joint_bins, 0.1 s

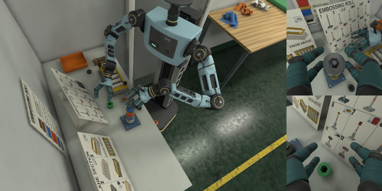R joints 11 48 -41 117 17 -39 122, 517 -137 886, 74 38 -56, 46 -89 0, 70, tips 19 -43 131, 19 43 131, -19 43 131, -19 -43 131. L joints 33 52 -40 131 52 -57 105, 482 71 1038, 56 -59 -58, -73 -69 0, 43, tips 19 30 131, 19 -30 131, -19 -31 131, -19 31 131. Torso joints 731. Base. Camera 872 422 1893, -46 -31 -83, -64 76 7

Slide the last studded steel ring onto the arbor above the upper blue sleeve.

128 128 128 128 128 128 128 160 128 128 128 128 128 128 128 128 128 128 128 128 124 128 126 126 125 132 127 98 128 128 128 128 128 128 128 128 128 128 128 128 128 128 128 128
